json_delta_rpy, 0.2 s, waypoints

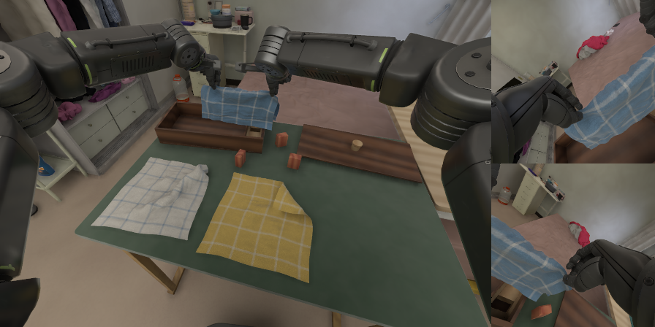R 704 -21 202, 25 -4 -97, 95 -16 26, 3, tips 14 28 104, 19 50 104, 6 37 105, -8 36 48, -18 35 44. L 733 158 202, 25 -4 -97, -95 16 -26, 0, tips 13 -28 104, 20 -41 105, 5 -38 105, -8 -35 48, -18 -35 44. Base. Camera 136 9 480, 69 6 -72, 9 -100 0

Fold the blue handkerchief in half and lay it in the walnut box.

{"right": {"position": {"x": -0.7, "y": 0.1, "z": 0.1}, "rotation": {"roll": 0.1, "pitch": 0.0, "yaw": 0.0}, "grip": 0.00, "thumb": {"thumb_x": -1.1, "thumb_y": 4.7, "thumb_z": -1.3}, "index": {"index_x": 0.0, "index_y": 0.6, "index_z": 0.0}, "middle": {"middle_x": -1.0, "middle_y": -2.8, "middle_z": -2.1}, "ring": {"ring_x": -0.1, "ring_y": -0.6, "ring_z": -0.3}, "little": {"little_x": 0.2, "little_y": 0.0, "little_z": -0.1}}, "left": {"position": {"x": -0.7, "y": -0.2, "z": 0.2}, "rotation": {"roll": -0.2, "pitch": 0.0, "yaw": 0.0}, "thumb": {"thumb_x": 0.6, "thumb_y": -6.9, "thumb_z": -2.0}, "index": {"index_x": -1.3, "index_y": 1.9, "index_z": -0.8}, "middle": {"middle_x": 0.1, "middle_y": 3.1, "middle_z": -1.2}, "ring": {"ring_x": -0.1, "ring_y": -0.1, "ring_z": -0.2}, "little": {"little_x": 0.5, "little_y": 0.7, "little_z": 0.7}}, "base": {"forward": 36.5, "left": 33.0, "turn_left": 3.6}}
